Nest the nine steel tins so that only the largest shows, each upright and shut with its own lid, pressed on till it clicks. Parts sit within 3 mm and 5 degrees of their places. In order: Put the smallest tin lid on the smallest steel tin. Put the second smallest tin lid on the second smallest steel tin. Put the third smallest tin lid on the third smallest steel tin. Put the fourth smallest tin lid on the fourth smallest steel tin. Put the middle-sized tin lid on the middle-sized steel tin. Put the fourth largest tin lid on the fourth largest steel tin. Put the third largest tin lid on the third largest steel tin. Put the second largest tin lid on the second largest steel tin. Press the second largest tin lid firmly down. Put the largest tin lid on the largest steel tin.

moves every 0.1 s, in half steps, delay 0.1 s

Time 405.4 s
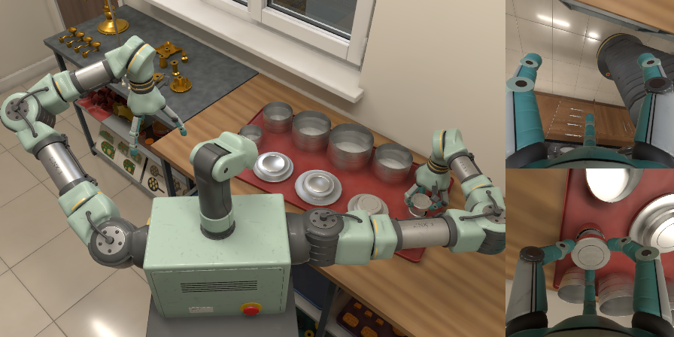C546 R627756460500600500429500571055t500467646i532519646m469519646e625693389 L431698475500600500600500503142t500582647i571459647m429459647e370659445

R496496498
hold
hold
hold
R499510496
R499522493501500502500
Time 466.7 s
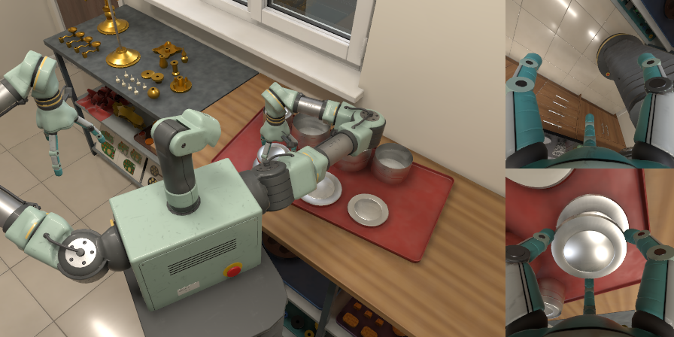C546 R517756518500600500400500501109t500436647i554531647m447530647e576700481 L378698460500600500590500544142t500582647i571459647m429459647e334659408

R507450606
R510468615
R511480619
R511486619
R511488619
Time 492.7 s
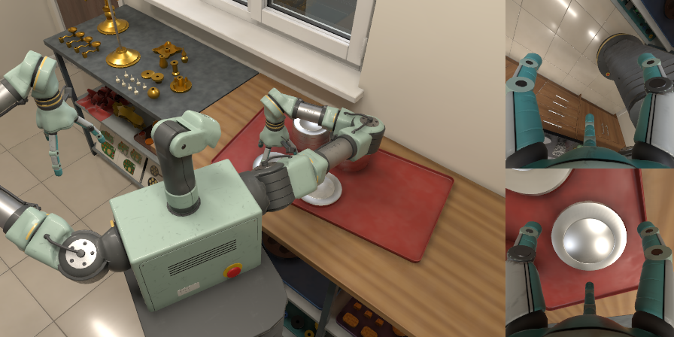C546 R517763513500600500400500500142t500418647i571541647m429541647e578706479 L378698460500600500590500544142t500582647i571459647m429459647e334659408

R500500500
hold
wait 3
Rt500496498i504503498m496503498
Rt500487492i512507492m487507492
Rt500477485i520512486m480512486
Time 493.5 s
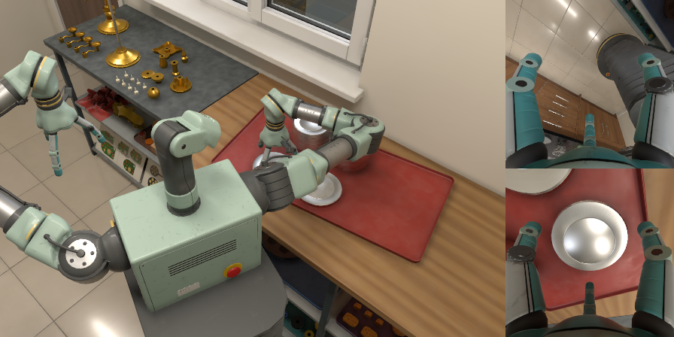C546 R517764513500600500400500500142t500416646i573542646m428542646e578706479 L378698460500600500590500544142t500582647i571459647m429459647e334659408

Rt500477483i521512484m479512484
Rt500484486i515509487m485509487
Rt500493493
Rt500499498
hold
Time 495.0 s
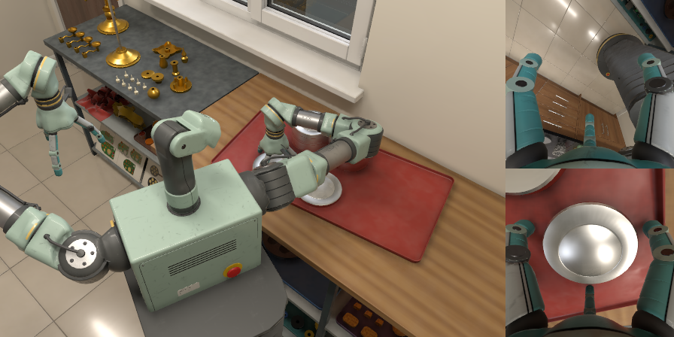C546 R517773513500600500400500500142t500411642i576544643m424544643e578709478 L378698460500600500590500544142t500582647i571459647m429459647e334659408

Rt500502502i498499502
Rt500506502i491495504m509495504
Rt500504502i499499501m503498502
Rt500504502i497498502m503498502
Ri494497501m505497501
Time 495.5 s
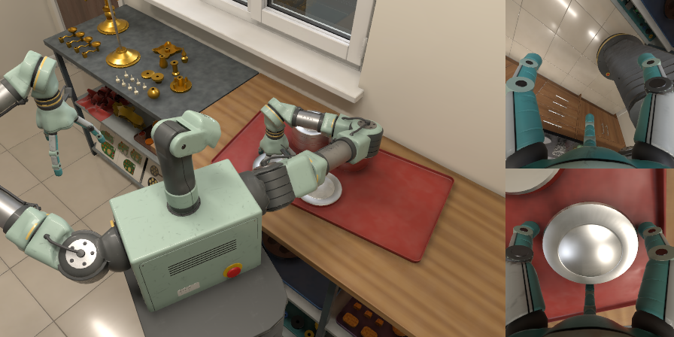C546 R517773513500600500400500500142t500416645i572542645m429541646e578709478 L378698460500600500590500544142t500582647i571459647m429459647e334659408

Rt500503501i495497501
Rt500504501i495497501
Rt500505500i501500500m499501499
Rt500505500m499501500
Rt500503500i498499500m501500500
Rt500509503i484491504m515491504
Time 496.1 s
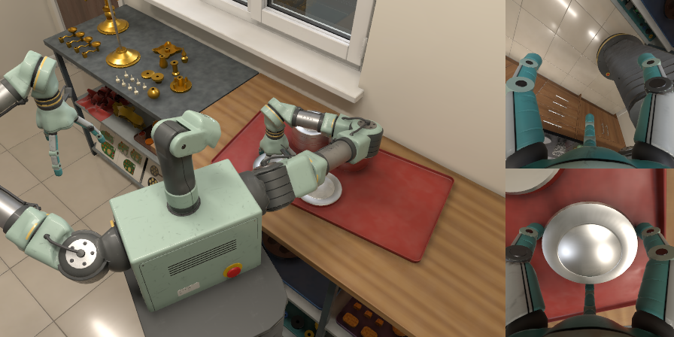C546 R517773513500600500400500500141t500422646i569540646m432540646e578709478 L378698460500600500590500544142t500582647i571459647m429459647e334659408

Rt500520505i469483505m530482505
R500494497t500529505i460477503m540477503
R500484497m539478502
R500468497t500529504
R503442503
R507420507i462478502
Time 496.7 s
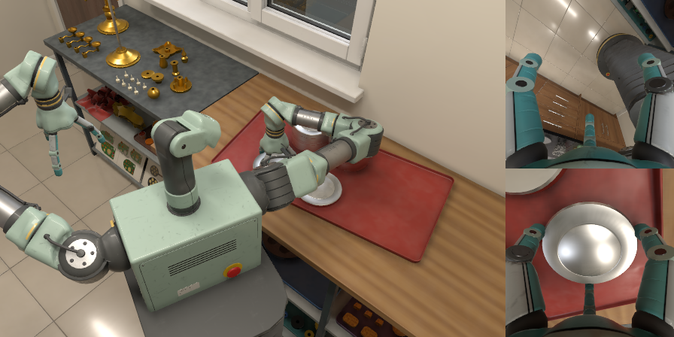C546 R517769513500600500400500500136t500424648i566537647m434537647e578707478 L378698460500600500590500544142t500582647i571459647m429459647e334659408

R519404520
R532400533
R547410552
R559426565
R569448575
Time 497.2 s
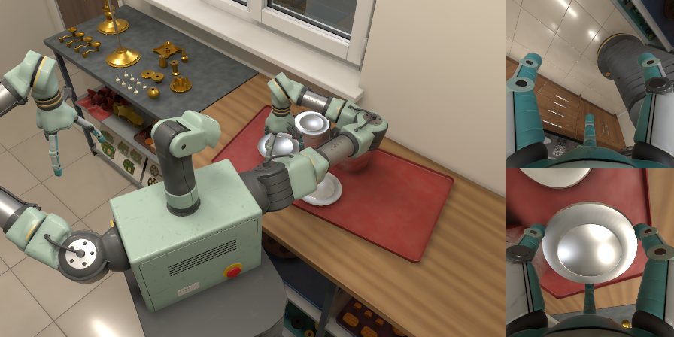C546 R524750521500600500400500500136t500424648i566537647m434537647e579700479 L378698460500600500590500544142t500582647i571459647m429459647e334659408

R574466581
R576476585
R576482585
R574486584
R570492577
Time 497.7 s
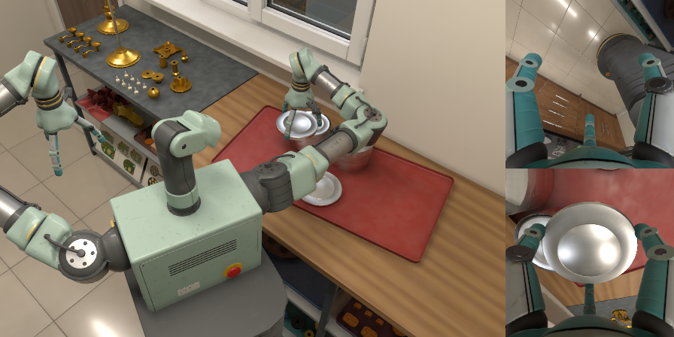C546 R541743540500600500400500500136t500424648i566537647m434537647e576698482 L378698460500600500590500544142t500582647i571459647m429459647e334659408

R555500561i462477502m538478502
R540508542
R521508522
hold
R500498500
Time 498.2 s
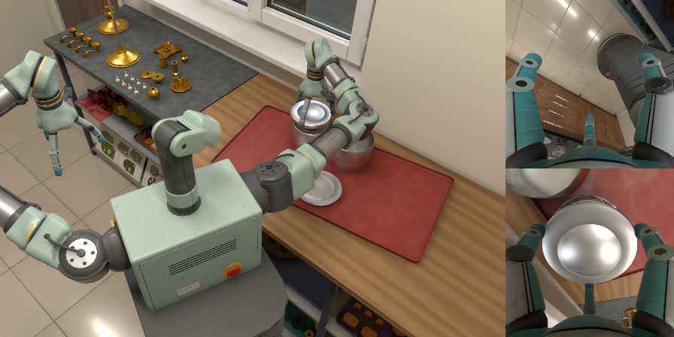C546 R551744551500600500400500500136t500423648i566537647m434537647e573698486 L378698460500600500590500544142t500582647i571459647m429459647e334659408

hold
hold
R502502490
R505508485
R506512483
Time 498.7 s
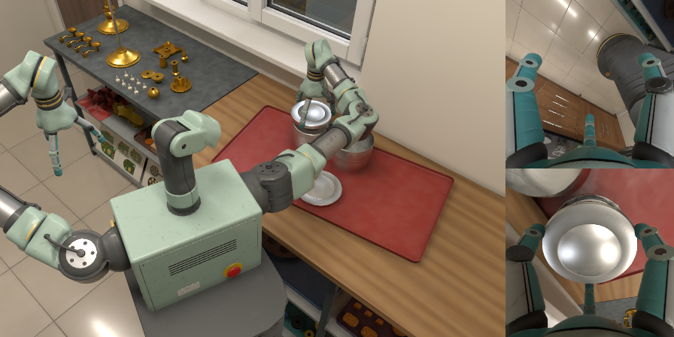C546 R551745551500600500400500500136t500423648i566537647m434537647e573699485 L378698460500600500590500544142t500582647i571459647m429459647e334659408

R505514487
R502514493t500528503i463476502m537477502
R500516494
R499514496
R499516496
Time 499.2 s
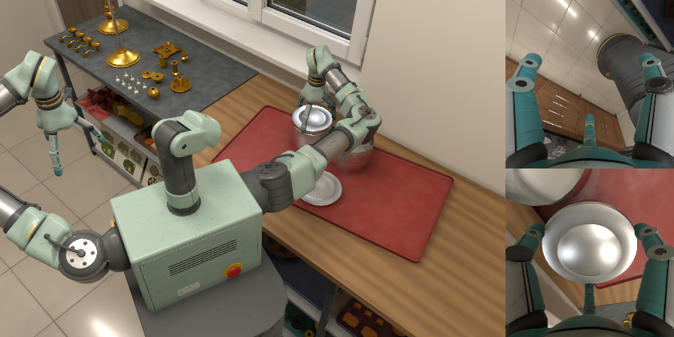C546 R552750550500600500400500500136t500423647i566537647m434537647e575700483 L378698460500600500590500544142t500582647i571459647m429459647e334659408

R499514499
R500516497
R500514497
R500514497
R499514496
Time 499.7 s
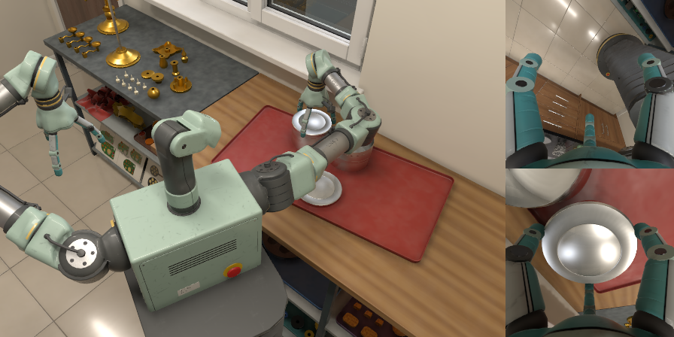C546 R552754550500600500400500500136t500423647i567536647m434537647e575701483 L378698460500600500590500544142t500582647i571459647m429459647e334659408

R499518496
R500518497500500500500
hold
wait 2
R500506497
R500498497
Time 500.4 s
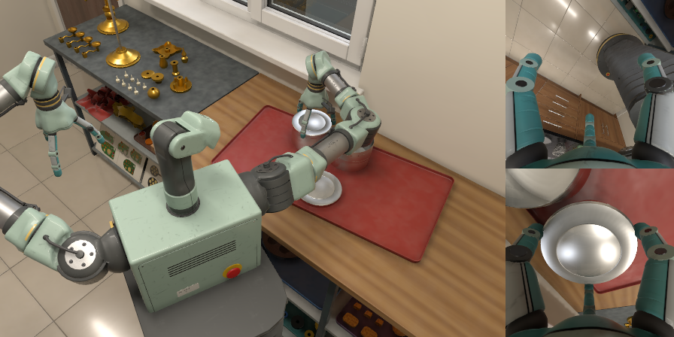C546 R552754550500600501400500500136t500422647i566536647m434536647e575702483 L378698459500600500590500544142t500582647i571459647m429459647e334659408

R500492497
R500488497
R500482497
R500472497
R499452496
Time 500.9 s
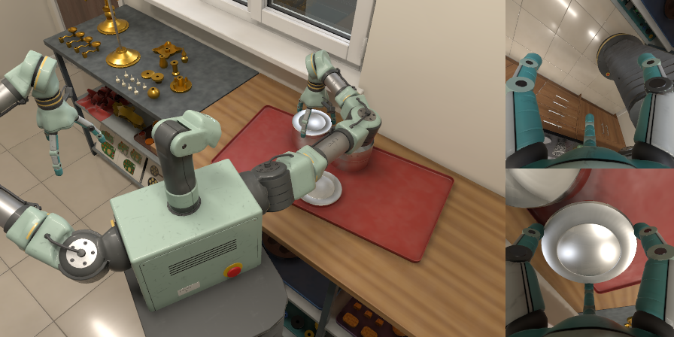C546 R552753550500600500400500500136t500422647i566536647m434536647e575701483 L378698460500600500590500544142t500582647i571459647m429459647e334659408

R497428494
R496402496
R496378496
R497366497e484442518 Le501500504
R503368494m536477502e483426514
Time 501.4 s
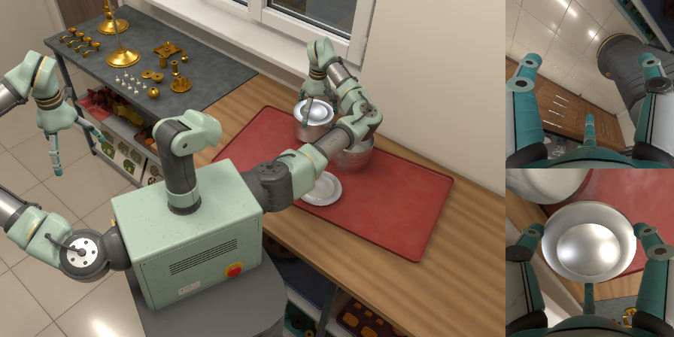C546 R552736550500600500400500500136t500422647i566536647m434536647e574693485 L378698460500600500590500544142t500582647i571459647m429459647e334659408

R516388485e494430500
R535410473e509444486
R561444456
R581468445
R594488436i464476502
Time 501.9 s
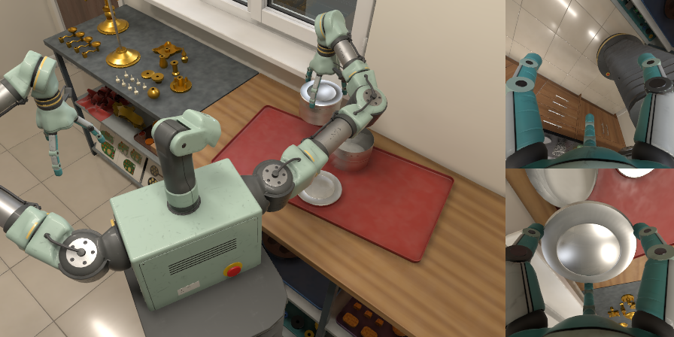C546 R560718545500600500400500500136t500422647i566536647m434535647e578684479 L378698460500600500590500544142t500582647i571459647m429459647e334659408

R595494435
R589502437
R578510443
R555522459
R530528474
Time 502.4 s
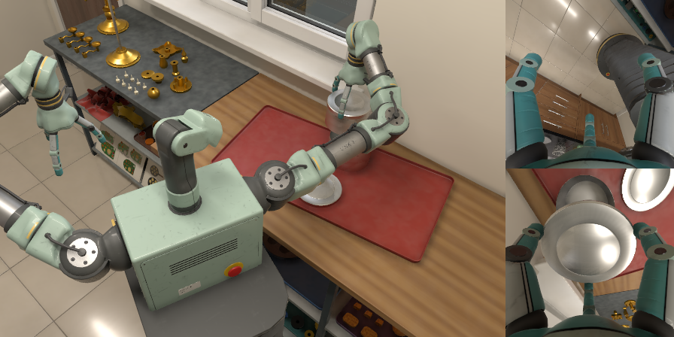C546 R580720532500600501400500500136t500422647i566535647m434535647e588689466 L378698460500600500590500544142t500582647i571459647m429459647e334659408

R510518488
R502504493
hold
hold
R497488497
